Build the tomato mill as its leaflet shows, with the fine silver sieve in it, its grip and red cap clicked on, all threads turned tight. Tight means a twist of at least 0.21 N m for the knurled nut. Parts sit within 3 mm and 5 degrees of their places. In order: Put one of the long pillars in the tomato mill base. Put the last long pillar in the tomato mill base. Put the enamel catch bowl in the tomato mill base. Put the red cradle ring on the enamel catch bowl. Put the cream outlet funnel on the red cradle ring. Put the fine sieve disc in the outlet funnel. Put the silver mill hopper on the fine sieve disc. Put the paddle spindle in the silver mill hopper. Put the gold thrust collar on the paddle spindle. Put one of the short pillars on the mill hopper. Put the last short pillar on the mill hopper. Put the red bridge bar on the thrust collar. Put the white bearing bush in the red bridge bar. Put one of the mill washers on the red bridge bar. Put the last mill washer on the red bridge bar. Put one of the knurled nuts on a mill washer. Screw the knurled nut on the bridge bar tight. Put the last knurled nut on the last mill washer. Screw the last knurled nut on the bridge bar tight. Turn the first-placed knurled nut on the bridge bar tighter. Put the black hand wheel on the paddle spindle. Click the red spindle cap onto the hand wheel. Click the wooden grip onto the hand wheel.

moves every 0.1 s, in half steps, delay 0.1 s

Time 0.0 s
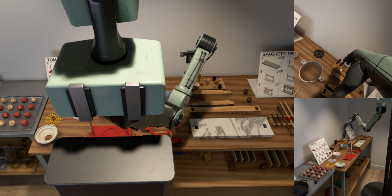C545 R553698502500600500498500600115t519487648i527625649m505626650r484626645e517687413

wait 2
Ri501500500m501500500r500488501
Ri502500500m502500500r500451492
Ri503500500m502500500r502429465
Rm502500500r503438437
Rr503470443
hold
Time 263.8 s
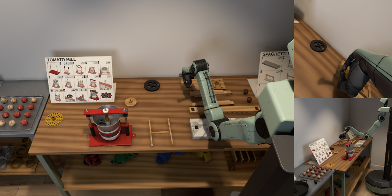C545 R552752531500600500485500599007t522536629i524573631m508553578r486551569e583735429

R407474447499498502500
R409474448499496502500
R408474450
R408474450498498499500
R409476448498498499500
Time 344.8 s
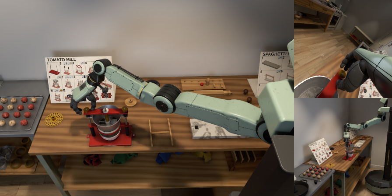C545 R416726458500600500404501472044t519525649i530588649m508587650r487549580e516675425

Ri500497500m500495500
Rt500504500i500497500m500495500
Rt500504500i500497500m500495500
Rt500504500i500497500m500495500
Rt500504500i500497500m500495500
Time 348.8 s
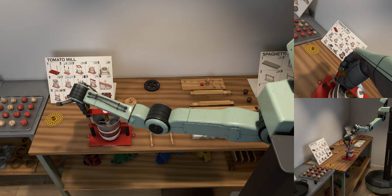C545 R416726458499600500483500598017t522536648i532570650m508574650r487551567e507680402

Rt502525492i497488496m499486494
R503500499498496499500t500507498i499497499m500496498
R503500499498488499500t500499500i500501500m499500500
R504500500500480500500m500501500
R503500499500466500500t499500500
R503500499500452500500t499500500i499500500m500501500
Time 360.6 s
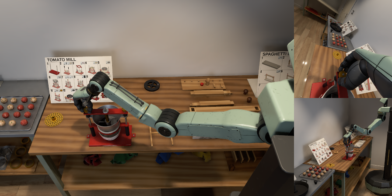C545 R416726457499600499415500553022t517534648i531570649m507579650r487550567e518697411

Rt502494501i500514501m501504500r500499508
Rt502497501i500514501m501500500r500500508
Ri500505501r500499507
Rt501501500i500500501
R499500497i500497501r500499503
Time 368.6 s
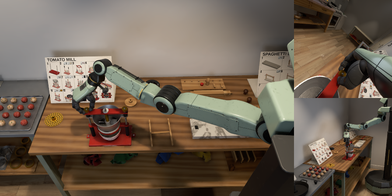C545 R417726457500600500404500473018t520537648i531572649m507576649r487548576e517677425

R498498499499522502500i497483494r500500497
R498498499501534503500r500500497
R497498501502546501500r500501497
R497498501500560500500
R497498503500568500500t510535486r500501497
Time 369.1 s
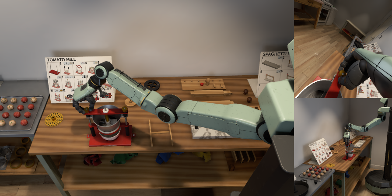C545 R416726457500600500400500502017t514537648i531570649m509576650r487549571e519692419

R498498506500570500500
R499498508502570501500t518535486i497489495m498480491r500501497
R499498508503548499500
R501498509503522499500t524535486r500502499
R505498515t513534486i498493497m497478490
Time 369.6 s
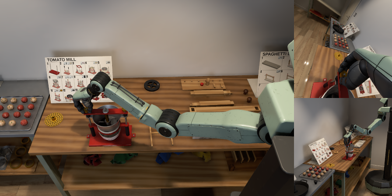C545 R415726456500600500414500551014t516538648i530564647m510578650r487550568e518698411

R505496515500504500500
Rt511529489i498494498m497480492
Rt505512497i499498499m499491497
Rt500499500i500500499m501500500
R503496514i500500499
Ri500501500m500501500
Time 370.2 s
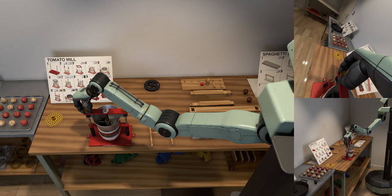C545 R415726456499600500415500552018t516536648i531566648m510579650r487552568e518698411

R504498510t501501500m500501500
Rt499500499i499500499m500503500
Rt500497499i500506500m500506500r500499502
Rt501492500i499515501m499508500r500498506
Rt502488500i500521501m499510500r500499506
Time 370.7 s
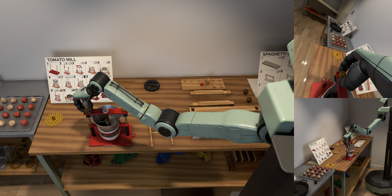C545 R416726457499600500415499553026t517532648i531572648m510583650r487551569e518697411

Rt502492501i499518501m499506500r500499507
R499498497i500507501m499502500r500499506
Rt501500501i500500501m499499500
Rr500499503
R502498501i500498500
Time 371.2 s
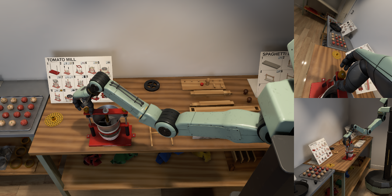C545 R416725457499600500416499553048t519523649i530590650m508590650r487549578e518697411

R504496501m500499500
R502494501
R500490500
R500484500
R500480500
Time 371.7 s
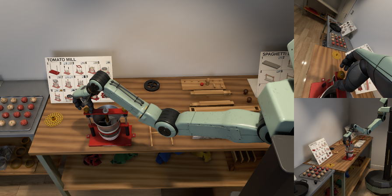C545 R416723458499600500415499553046t519523649i530589650m508589650r487548579e517697411

R500478500
R500484500
hold
hold
R519490501500492500500t500502500i500498500m500498500
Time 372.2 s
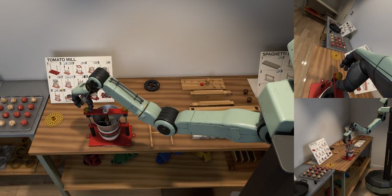C545 R416720458499600500415499553046t519523649i530589650m508589650r487548579e517695412

R539480501500482500500t500504499i500497499m500498499
R556480501500474500500t500508499i500496499m500496499r500500498
R568484502498466499500t500501500i500499500m500499500r500500501
R573486501498464499500r500500501
R573488501499464497500
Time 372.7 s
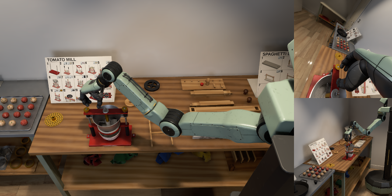C545 R431715458499600501405498530039t519527649i530586650m508586650r487548580e525705416

R573488501499464497500i500501500m500501500
R573486501499464497500
R575492502497464497500
R575500502496464499500
R573516501498464499500
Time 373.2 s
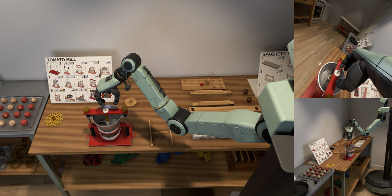C545 R449713458499600501400499500042t519526649i530587650m508587650r487548580e532709422

R571530501499464497500
R560540501499470497500
R544542503499478497500
R523540501499488497500
R507534499
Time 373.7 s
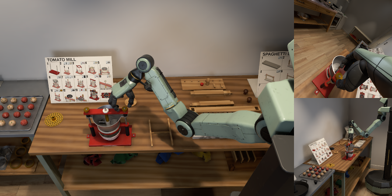C545 R465722458500600501404500473042t519526649i530587650m508587650r487548580e543717425

R501518498498500499500
R500506500
hold
hold
hold
Rt500502500i500498500m500498500
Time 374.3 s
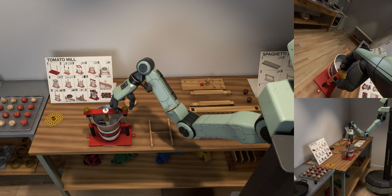C545 R465726458500600500404500473042t519526649i530587650m508587650r487548580e544719424

Rt500506500i500495500m500495500
hold
Rt500505500i500495500m500495500
Rt500504500i500495500m500495500
Rt500504500i500495500m500495500
Rt500499500i500495500m500495500
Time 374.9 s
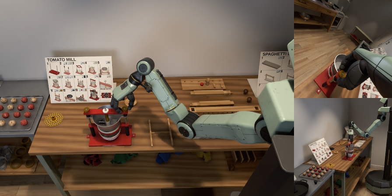C545 R465726458500600500404500473028t520532649i530579650m508579650r487548580e544719424

Rt500499500i500495500m500495500
Ri500495500m500495500
Ri500495500m500500499
Ri500495500m500501500
Rt500508498i500497499m500496499r500500499
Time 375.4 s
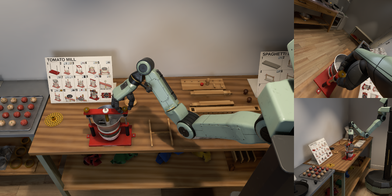C545 R465726458500600500404500473024t519531649i531573650m508575650r487548580e544719424

Rt502521495i499492497m499489497r500500497
Rt502523494i498490496m499488496r500500496
R500500500500502500500t502525493i498488496m499488495
R500500500500520500500t502526491i498488495m499487494r500500496
R500500500500544500500
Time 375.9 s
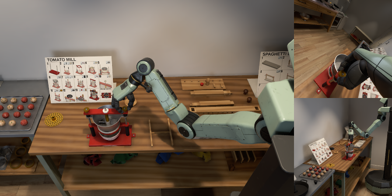C545 R465726458500600500403500476019t520534649i531571650m508574650r487548576e545720423

R499500502500568500500t503525492i498489496r500500497
R501500503500584500500r500501497
R501500503501582498500t506525492r500501497
R500500504503570499500t507524492r500501497
R501498503502544501500t508526491m499484493r500501497
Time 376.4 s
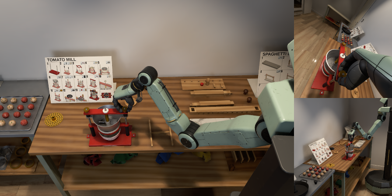C545 R465726458500600499409500541018t516535648i531570649m508575650r487549571e545728412

Rt509530489i497488495m499482492
Rt509533488i497486495m499480491r500501498
R503498503501500498500t509534487i497485494r500501498
hold
R503498503500504500500
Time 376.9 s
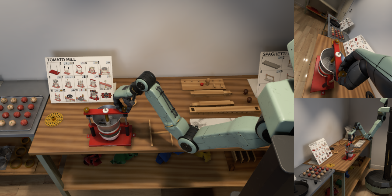C545 R465726458500600500415500553018t517536648i531570649m508575650r487551567e545728411

R503500503500522500500
R503500503500544500500
R503498503501554498500
R503500503501554498500
R504498501500536500500
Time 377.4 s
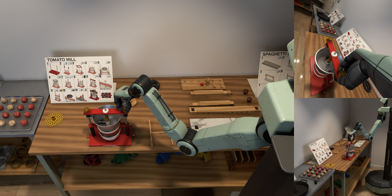C545 R464726458500600500437500578017t518536648i531570649m508575650r487551567e541728406

R504498501
R506498502499502497500t509534487m499479490
hold
hold
R506498502500522500500
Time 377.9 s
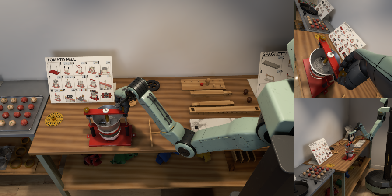C545 R464726458500600500445500584017t519536648i531570649m507575650r487551567e540727405

R506500502500546500500
R504498501501552498500
R504498501499548497500
R504498500498532499500
hold
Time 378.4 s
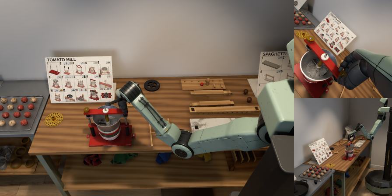C545 R464726458499600500480500598017t519536648i531570649m507575650r487551567e535724402

R506498500501502498500
hold
hold
R504498500498498499500t505526492i497489496m500484493
R504498500498496499500t502509498i499496499m500494498
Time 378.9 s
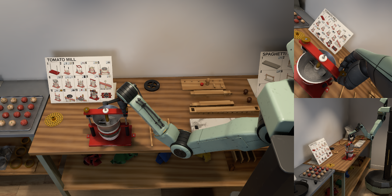C545 R464726458500600501482499598017t520536648i531570649m507575650r487551567e535724402

R504498500498490499500t500499500i500501500m499500500
R505500498500480500500m499501500
R505500498500450500500
R504500500499420497500t500500499i500500499m500501500
R503500499498408499500t499497499i500501499m500503499
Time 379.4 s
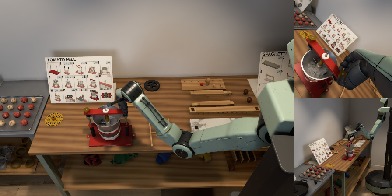C545 R465726458500600500455500589023t521533649i532574650m507577650r487551567e540727405

R501500498497408501500t499495500i499507499m500506500r500499504
R501500498499408502500t499492501i500512500m501508500r500497507
R501500498499408502500t500496500i499511500m501505500r500497508
R503500499497408501500i500505501r500499507
R502498501497406501500t500501500r500500506
